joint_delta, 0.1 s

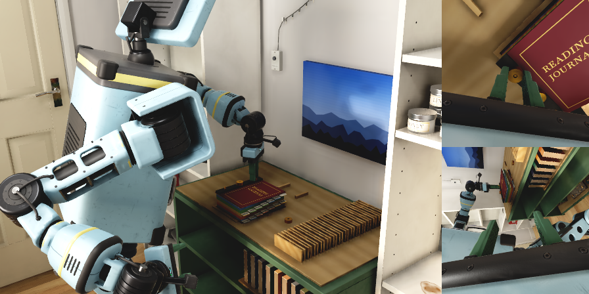R joints -59 -5 53 125 -54 86 143, 25 -339 177, 69 65 -32, -3 -42 -91, 60. L joints 97 34 -105 89 -98 70 11, 501 190 92, 0 0 -100, -73 -69 0, 23. Torso joints 477. Base. Camera -281 -1275 817, 38 86 -34, 91 -42 -4

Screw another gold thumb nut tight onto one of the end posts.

R500500500499499500500500 L513496480501510488223477 B500500500
